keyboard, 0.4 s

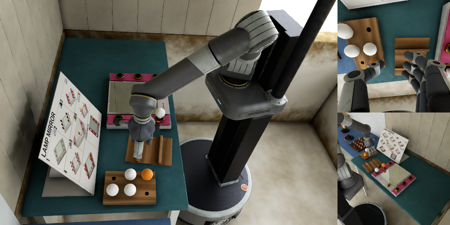R -8 954 687, 0 100 1, 9 -1 100, 49, tips 0 -37 176, 30 34 178, 0 36 178, -30 35 178. Base. Camera 1923, 8 73 68, 99 -11 0

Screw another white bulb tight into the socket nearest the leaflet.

> a20 f2 s65 q36
